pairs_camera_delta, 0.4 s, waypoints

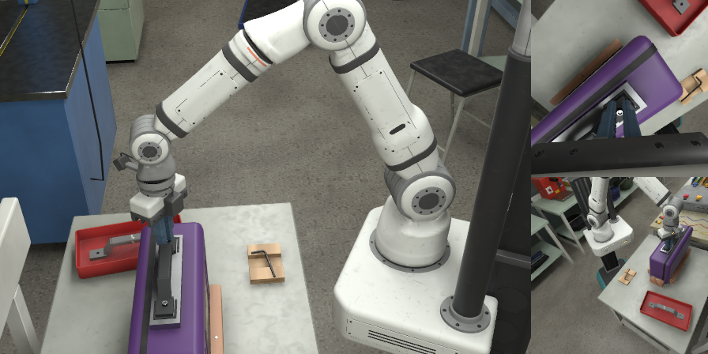R -195 117 1246, 2 81 58, 51 -51 69, 9. Base. Camera 1793, -2 -81 -59

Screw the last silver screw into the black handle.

position x=+4 y=-2 z=+3 rotation rx=+0.6 ry=+35.2 rz=+25.5 grip=-9 | base forward=+0 left=+0 turn_left=+0.0
